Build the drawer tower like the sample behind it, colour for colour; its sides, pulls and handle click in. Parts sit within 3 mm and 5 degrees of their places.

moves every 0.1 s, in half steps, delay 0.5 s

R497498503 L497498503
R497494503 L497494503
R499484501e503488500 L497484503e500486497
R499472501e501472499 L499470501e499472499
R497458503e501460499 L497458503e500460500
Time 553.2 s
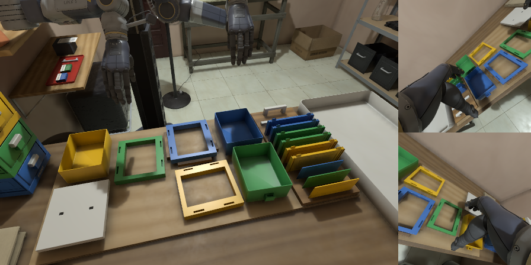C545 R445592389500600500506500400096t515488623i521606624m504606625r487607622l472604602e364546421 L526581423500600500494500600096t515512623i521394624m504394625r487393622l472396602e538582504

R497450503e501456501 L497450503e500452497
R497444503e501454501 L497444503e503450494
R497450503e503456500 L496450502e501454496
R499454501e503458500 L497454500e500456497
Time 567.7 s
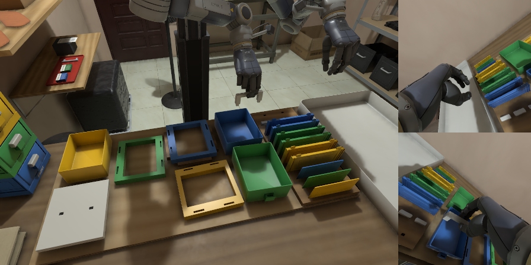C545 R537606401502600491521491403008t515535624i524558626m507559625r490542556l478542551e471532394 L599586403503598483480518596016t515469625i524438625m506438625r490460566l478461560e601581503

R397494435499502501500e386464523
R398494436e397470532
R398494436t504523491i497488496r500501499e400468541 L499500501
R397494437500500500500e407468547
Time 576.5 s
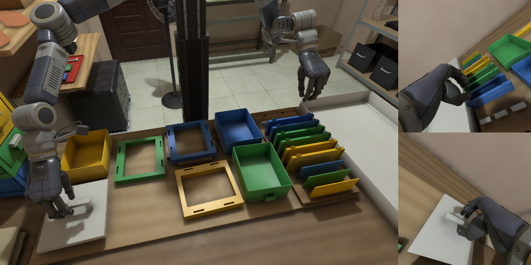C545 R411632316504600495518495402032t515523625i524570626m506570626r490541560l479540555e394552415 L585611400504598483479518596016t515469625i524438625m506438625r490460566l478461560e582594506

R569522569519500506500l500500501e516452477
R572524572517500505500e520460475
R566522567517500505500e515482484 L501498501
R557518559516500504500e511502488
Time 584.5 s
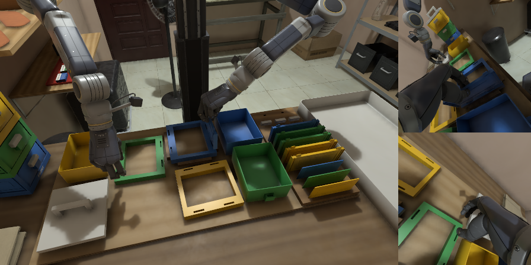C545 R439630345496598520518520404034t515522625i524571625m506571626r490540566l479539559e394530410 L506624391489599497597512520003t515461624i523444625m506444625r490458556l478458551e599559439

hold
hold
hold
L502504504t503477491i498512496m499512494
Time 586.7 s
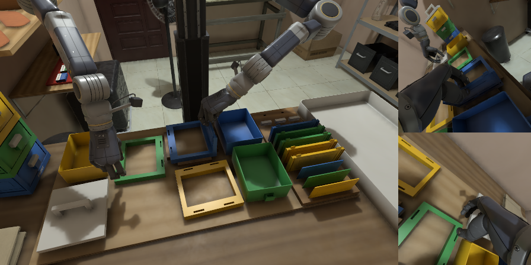C545 R439630345496598520518520404034t515522625i524571625m506571626r490540566l479539559e394530410 L506629391489599497597512520001t515460623i525444625m506444624r489457556l478458551e598562440

L501502501t505465481i495517492m498517491
L501506501t501487495i498506498m499506497
Lt500501500i499499500m499499500
L502498504t499502500i499498500m498498500
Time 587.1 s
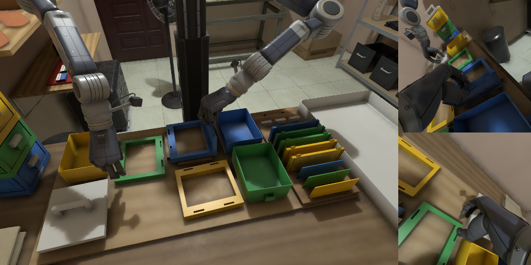C545 R439630345496598520518520404034t515522625i524571625m506571626r490540566l479539559e393530410 L506628391489599497597512520001t515460623i525444625m506444624r489457556l478458551e599561439

L500488503t499502500i500497500m500497500
L500474503t500503500i500496500m500496500
L500454503t499505500i499496500m500496500r500502503l500501504
L504436501500498500500r500501503l500501503e515462495
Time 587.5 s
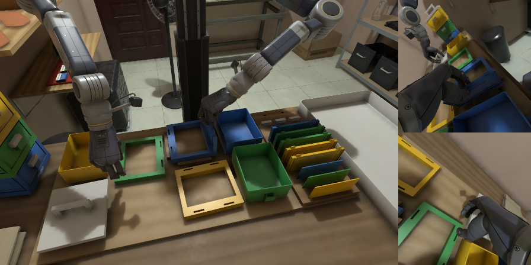C545 R439630345496598520518520404034t515522625i524571625m506571626r490540566l479539559e394530410 L506628391489599497597512520002t517461624i527444625m509444625r489457556l478458551e599562439

L518422501499490501500t500503500i499499500r500502506l501502505e527450503
L533418503499480501500i499500500r500500504l500500503e538446518
L548444504500472500500r500500504l500500503e542458534
L560474503500466500500r500500502l500500503e541468544
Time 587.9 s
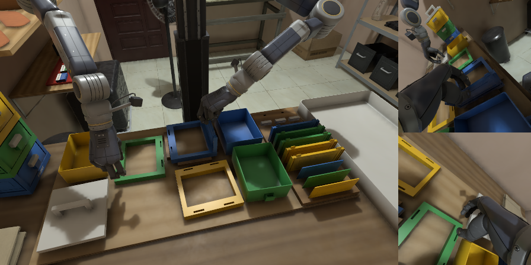C545 R439630345496598520518520404034t515522625i524571625m506571626r490540566l479539559e394530410 L506626391489599497597512520009t515465624i526440625m507440625r489457556l478458551e599560439

L562494503500464503500r500500502l501500502e539478549
L561500502499464501500r500500502e535484551
L561504502499464501500l501500501e529492551
L561502502499464501500r500501501
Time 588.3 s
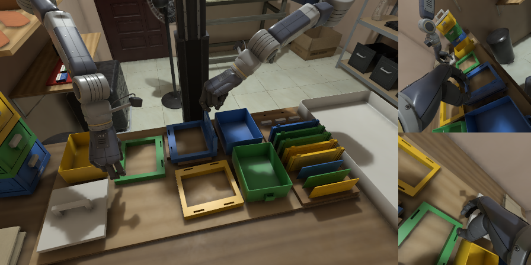C545 R439630345496598520518520404034t515522625i524571625m506571626r490540566l479539559e394530410 L510610391488599496595512527016t515469624i525438625m507438625r490459562l478460556e605550441

L561502502500464500500l500501501
L560502503500464500500
L560502503499462501500
L559500501497462500500
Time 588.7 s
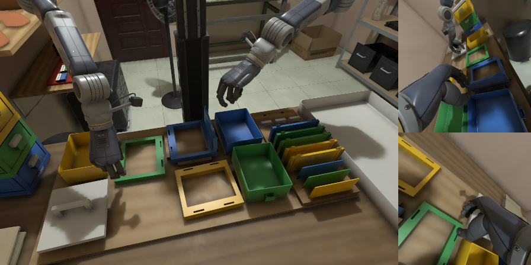C545 R439630345496598520518520404034t515522625i524571625m506571626r490540566l479539559e393530410 L523607391489599492585513551016t515469624i524438625m507438625r490459565l478460558e613545451

L559500501499464499500
L558502502500464500500
L561502502499464501500
L561500502499464501500
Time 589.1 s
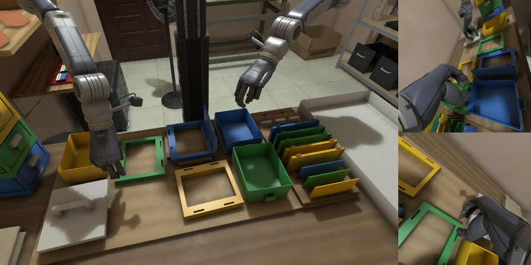C545 R439630345496598520518520404034t515522625i524571625m506571626r490540566l479539559e393530410 L536608391491599489568514572016t515469624i524438625m507438625r490460566l478461560e618546464

L559500501500464500500
L559502501499464499500e487528534
L559502501499464499500e487528532
L560502503500464500500e484530529
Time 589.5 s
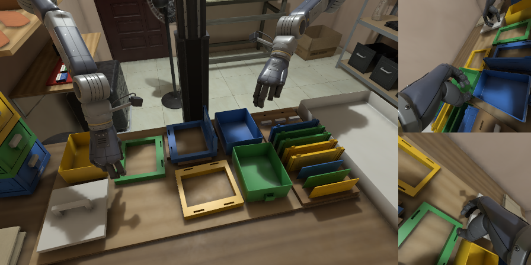C545 R439630345496598520518520404034t515522625i524571625m506571626r490540566l479539559e394530410 L549608391494599486545515588016t515469624i524438625m507438625r490460566l478461560e619554477

L560506503499464501500e481532526
L558512502497464500500e480532522
L551538501499468499500
L541564500500474500500
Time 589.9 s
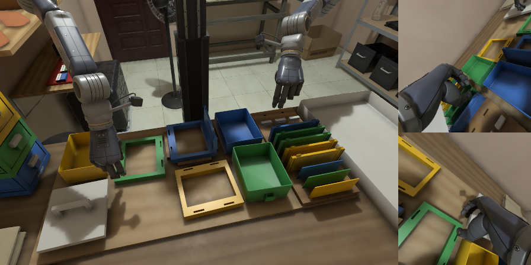C545 R439629345496598520518520404034t515522625i524571625m506571626r490540566l479539559e394530410 L563608390497599484520517597016t515469624i524438625m507438625r490460566l478461560e617560487

L526570502500484500500
L510560501
L501550501
L500540503
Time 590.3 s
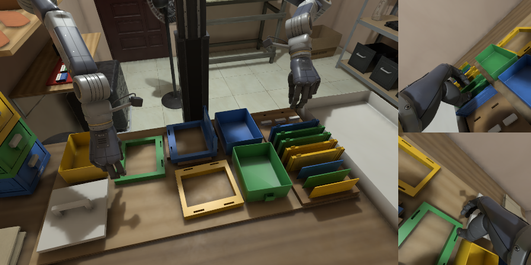C545 R439630345496598520518520404034t515522625i524571625m506571626r490540566l479539559e394530410 L576610391501598483492517598016t515469624i524438625m507438625r490460566l478461560e613567494

L500530503
L500524503
L499514501
hold
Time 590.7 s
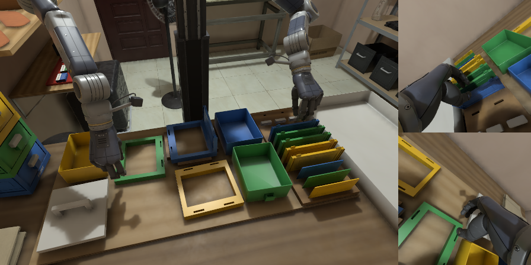C545 R439630345496598520518520404034t515522625i524571625m506571626r490540566l479539559e394530410 L582624390503598483480517596016t515469624i524438625m507438625r490460566l478461560e607576497

hold
hold
hold
L500498500t500497500i500503500m500503500
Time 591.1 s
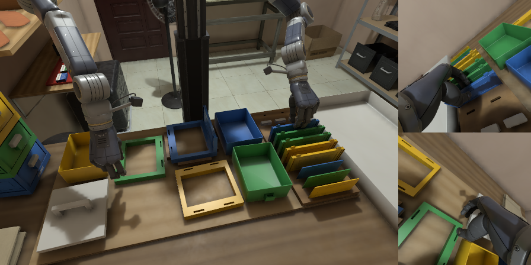C545 R439630345496598520518520404034t515522625i524571625m506571626r490540566l479539559e394530410 L582631390504598483480518596016t515469624i524438625m507438625r490460566l478461560e604579498

L501498499t500496500i500504500m500504500
L500498500500498500500i500504500m500504500
Lt500497500i500504500m499504500
Lt500497500i500504500m500504500
L501496501t500497500i500505500m500504500
L501488501t500501500i499500500m500499500e511488494
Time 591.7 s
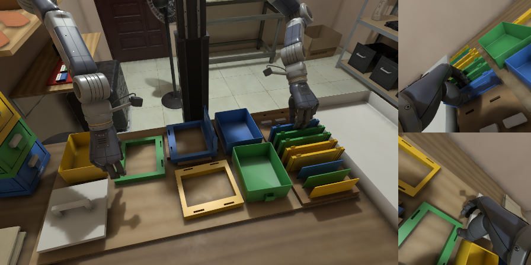C545 R439630345496598520518520404034t515522625i524571625m506571626r490540566l479539559e394530410 L582632390504598483480518596015t515468624i524439625m507438625r490460566l478461560e604580498

L500474503t500493498i499503499m499502499l501500499e515484492
L500454503t501485495i498506498m499506497r500500497l501500497
L497434503500502500500t502480492i498509496m499509495
L490414502500506500500r500500497l501500497
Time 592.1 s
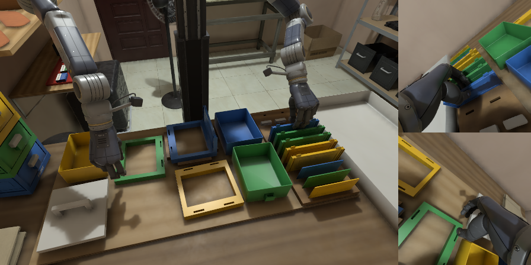C545 R439630345496598520518520404034t515522625i524571625m506571626r490540566l479539559e394530410 L582632390504598483479517596006t515465624i524443625m506443625r490460566l478461560e603580498

L475404501500510500500t502481493i498510496m500509496r500500497l501499497
L449418499500520500500t502482493e531458461
L423442497501530499500r500500497l500500498e526462451
L411470496501536499500r500499497l500500498e516474444
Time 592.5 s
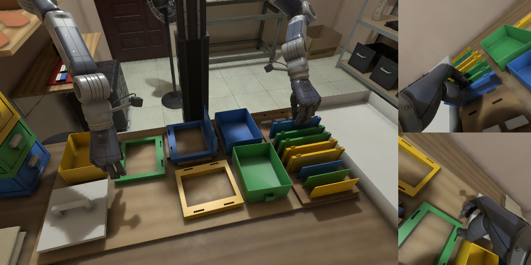C545 R439630345496598520518520404034t515522625i524571625m506571626r490540566l479539559e394530410 L582626390504598483479518596004t515463624i524445626m506444625r490460565l479461558e606577497

L408488497501538499500e508484445
L407496498503538500500e503488440
L407496498501538501500r500499498l500499498e499488436
L408498497500538500500e497486432
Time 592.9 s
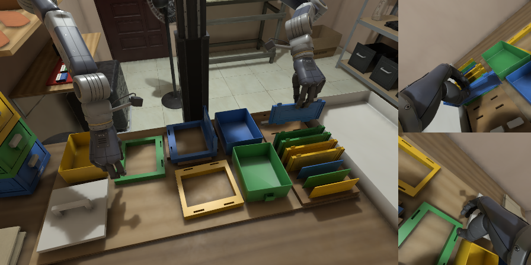C545 R439630345496598520518520404034t515522625i524571625m506571626r490540566l479539559e394530410 L576608390502598483488518598003t515462624i524445625m507444625r490460561l479460555e612569492

L408496497500538500500
L408496497501538499500r500499499l500499499
L408496497501536499500
L405496497500536500500
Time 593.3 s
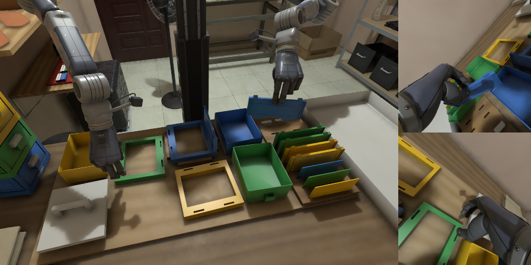C545 R439630345496598520518520404034t515522625i524571625m506571626r490540566l479539559e394530410 L556604388499599484515516598003t515463624i524445625m507444625r490459558l479460553e615564480

L407498498501538501500e470478420
L408496497501538501500e466472419
L408496497500538500500e457478422
L408496497500538500500e452478425
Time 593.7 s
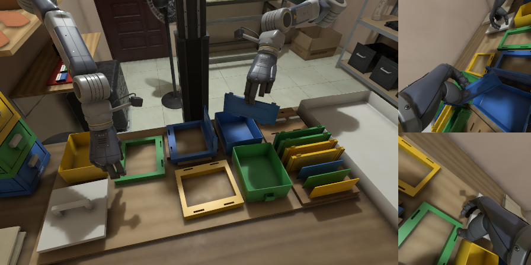C545 R439630345496598520518520404034t515522625i524571625m506571626r490540566l479539559e394530410 L536603387495599486543514589003t515463624i524445625m507444625r490458556l478459551e613561465

L408496497500538500500
L408496497500536500500
L407496498500536500500
L408500499503538500500
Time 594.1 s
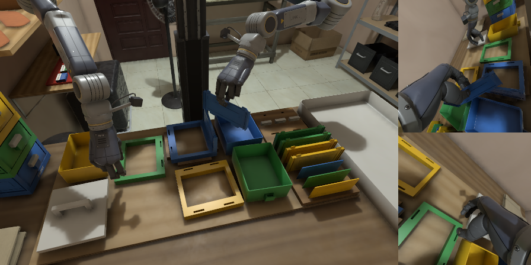C545 R439630345496598520518520404034t515522625i524571625m506571626r490540566l479539559e394530410 L515603386492599489566513574003t515463624i524445625m507444625r490458556l478458551e607557447

L409508498503538500500e420500451
L421536497500532500500e422518466
L436564498499526501500e431536483
L463576501499516501500
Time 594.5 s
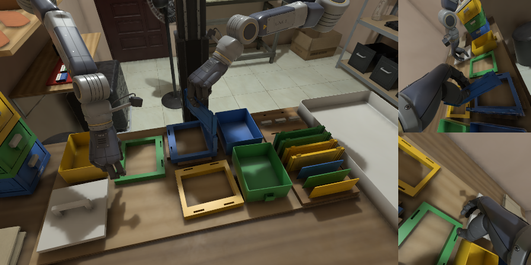C545 R439630345496598520518520404034t515522625i524571625m506571626r490540566l479539559e394530410 L495602385490599492584512552003t515463624i524445625m507444625r490458556l478458551e595553431

L487570502
L502552504500502500500
L504532504
L503516503
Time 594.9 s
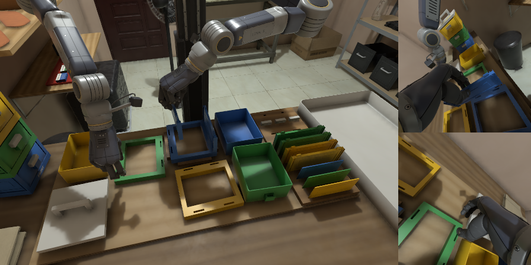C545 R439630345496598520518520404034t515522625i524571625m506571626r490540566l479539559e394530410 L475606384490599497595511528003t515463624i524445625m507444625r490458556l478458551e578554421

L501510501
hold
L500500503
hold
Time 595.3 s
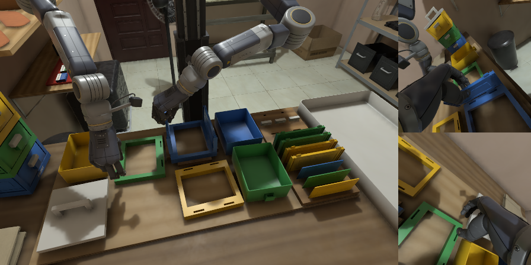C545 R439630345496598520518520404034t515522625i524571625m506571626r490540566l479539559e394530410 L470621383489599498597511521003t515463624i524445625m507444625r490458556l478458551e570562421

hold
L503498503
hold
L503498503
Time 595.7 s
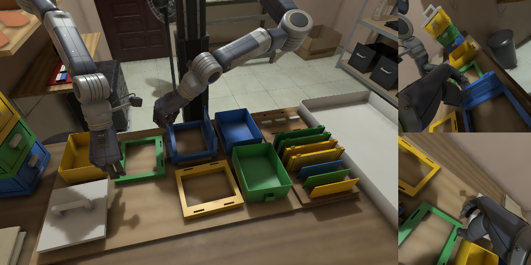C545 R439630345496598520518520404034t515522625i524571625m506571626r490540566l479539559e394530410 L470624383489599498597511521003t515463624i524445625m507444625r490458556l478458551e570564422

hold
L503498503
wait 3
L502496507496496502500
L500496508494494503500
L502500507e506496500
L502504504
L501506501499500501500
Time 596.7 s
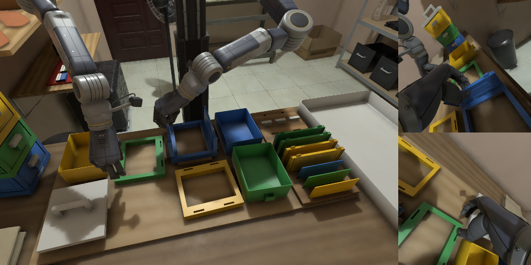C545 R439630345496598520518520404034t515522625i524571625m506571626r490540566l479539559e394530410 L470624383489599498597511521003t515463624i524445625m507444625r490458556l478458551e570564422

L500506503
L501508501
L503510503
L502512504
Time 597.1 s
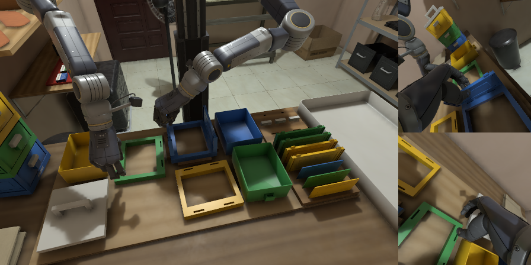C545 R439630345496598520518520404034t515522625i524571625m506571626r490540566l479539559e394530410 L470623384488599495597513523003t515463624i524445625m507444625r490458556l478458551e572563422

L502512504
L500508503
hold
hold
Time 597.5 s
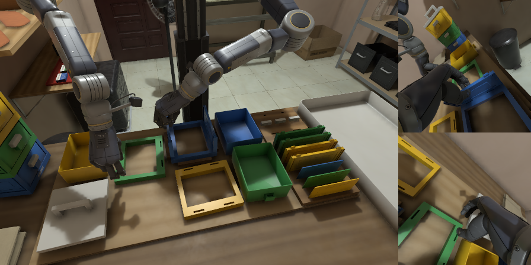C545 R439630345496598520518520404034t515522625i524571625m506571626r490540566l479539559e394530410 L470625384488599495596513523003t515463624i524445625m507444625r490458556l478458551e571564423

L503504503t504477491i498511495m498512494l500500501
L503506503t506464480i496518491m498519489r500500501
L503512503t507457474i495522489m498522487r500499500
L503520503t507457473
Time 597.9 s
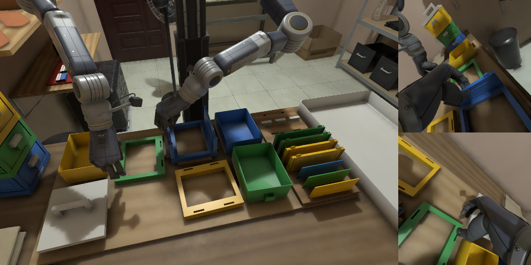C545 R439630345496598520518520404034t515522625i524571625m506571626r490540566l479539559e394530410 L470628384487599495596514523003t515463624i524445625m507445625r490458556l478458551e571566423

L503528503i495523488m499522486
L503534503t507458473m498522487
L504534504
hold
hold
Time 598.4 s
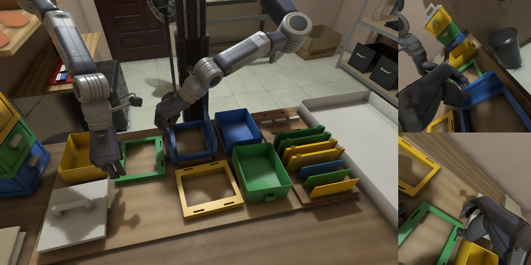C545 R439630345496598520518520404034t515522625i524571625m506571626r490540566l479539559e394530410 L470628384487599495596514523001t515462623i523445625m506445625r490457557l478458551e571566424

L507530504
L507518504
L506506505
L503496503e501488493
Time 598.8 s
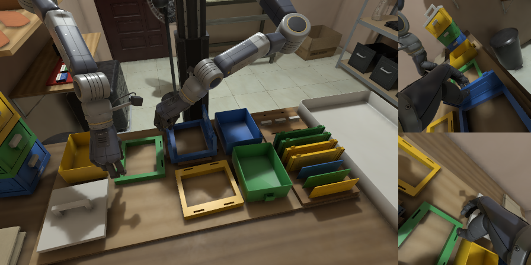C545 R439629345496598520518520404034t515522625i524571625m506571626r490540566l479539559e394530410 L469628384486599494596515523001t515461623i524445625m506444625r490457556l478458551e570567424

L502488504
L502488504
hold
L502494504
hold
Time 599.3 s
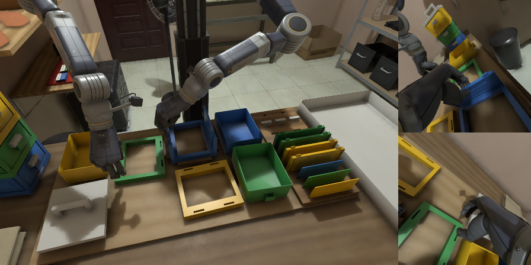C545 R439630345496598520518520404034t515522625i524571625m506571626r490540566l479539559e394530410 L470628384487599495596514523001t515461623i524445625m506445625r490457556l478458551e571567424

hold
L500502503t504466483i496517492m499517491
L500504503t501488496i498506498m499506498
Lt500501500i499499500m501499500
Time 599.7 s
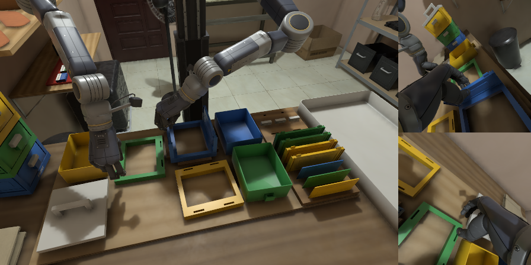C545 R439630345496598520518520404034t515522625i524571625m506571626r490540566l479539559e393530410 L470627384487599495596513523001t515461623i524445625m506445625r490457556l478458551e571565423

Lt500501499i498497500m501498500
L503490503t500502499i500497499m501497499
L503474503t500503500i500496500m501496500
L504448501t500508500i500492500m501491499r500502503l501502502
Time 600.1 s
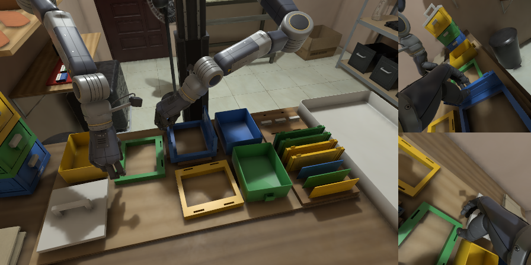C545 R439630345496598520518520404034t515522625i524571625m506571626r490540566l479539559e393530410 L470627384487599495596514523001t515462624i527446625m504445625r490457556l478458551e571565423

L508428500499504499500t500507501i499493500m500493500r500501503l500501503
L528424493500514494500m500496500r500502506l501502506e518460489
L550434487500524492500r500500504e521462492
L566462482500532492500i500500501r500500504l500500503e520480499
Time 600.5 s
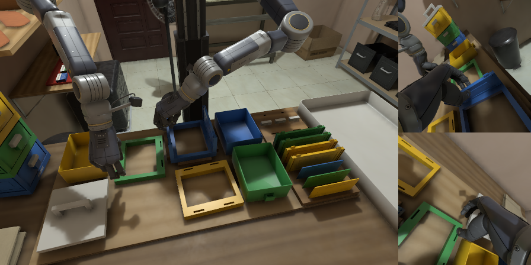C545 R439630345496598520518520404034t515522625i524571625m506571626r490540566l479539559e393530410 L470626384487599495596513523008t515465623i525442625m506441625r490457556l478458551e571565423

L571490479500536492500r500500502l500500502e511494502
L574504479500538489500r500500502
L574504479498538490500
L573504480498538490500r500501501l501500501
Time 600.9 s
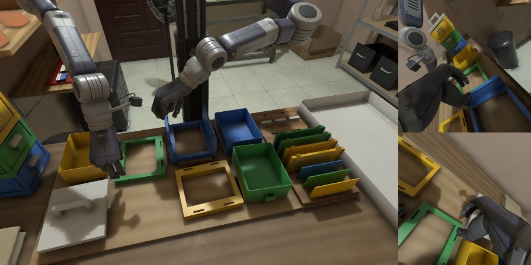C545 R439630345496598520518520404034t515522625i524571625m506571626r490540566l479539559e394530410 L474612383490599495598511516022t515472624i524435625m506434625r490459561l478461556e574559421

L571504482498536490500r500501501
L566506490497536489500e495480490
L562506500497538489500r500500501
L558504510497538489500
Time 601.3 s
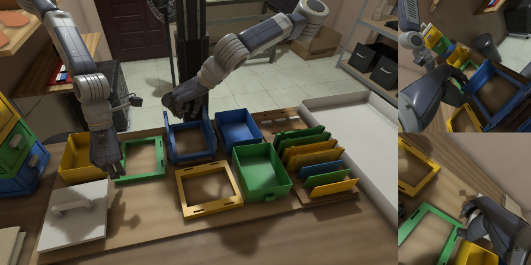C545 R439630345496598520518520404034t515522625i524571625m506571626r490540566l479539559e394530410 L490609378496600496599504489022t515472624i524435626m506434625r490459564l478461559e578556421

L553504522495538490500
L548506534494536492500
L541506544494536492500
L535506554494538492500e525494512
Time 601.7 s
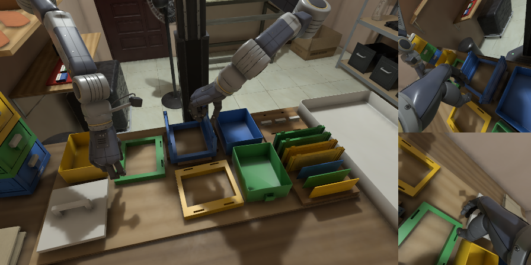C545 R439630345496598520518520404034t515522625i524571625m506571626r490540566l479539559e393530410 L505611374502600495593496462022t515472624i524435626m506434625r490460565l479461559e578553421

L529506563494538492500e529490513
L527504571491536492500e533492517
L523504576493536493500e535496521
L522504580493536493500e530496520
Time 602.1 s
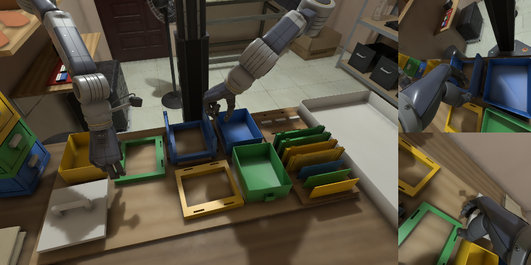C545 R439630345496598520518520404034t515522625i524571625m506571626r490540566l479539559e393530410 L516612379506599490578489439022t515472624i524435626m506434625r490459566l479461559e581552421

L522508580493536493500
L522514580493536493500
L520524576494536495500
L516544559496528496500e510510512
